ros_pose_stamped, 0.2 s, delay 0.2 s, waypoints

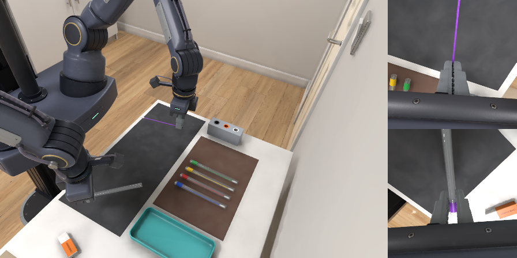R 393 -188 62, -8 11 -99, 69 -71 -14, 11. L 459 148 63, -4 -6 -100, -25 97 -4, 1. Camera 752 -396 651, -29 65 -70, 88 46 6
right_pose: {position: {x: 0.3933, y: -0.1879, z: 0.0615}, orientation: {x: -0.925, y: -0.375, z: 0.017, w: 0.066}}
right_gripper: {position: 0.0108}
left_pose: {position: {x: 0.4586, y: 0.1481, z: 0.0627}, orientation: {x: 0.126, y: -0.991, z: 0.025, w: 0.023}}
left_gripper: {position: 0.0011}

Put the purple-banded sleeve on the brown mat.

right_pose: {position: {x: 0.4351, y: -0.1081, z: 0.0998}, orientation: {x: -0.956, y: -0.126, z: 0.123, w: 0.234}}
right_gripper: {position: 0.0000}
left_pose: {position: {x: 0.4345, y: 0.1161, z: 0.1107}, orientation: {x: 0.451, y: -0.883, z: 0.059, w: 0.114}}
left_gripper: {position: 0.0001}
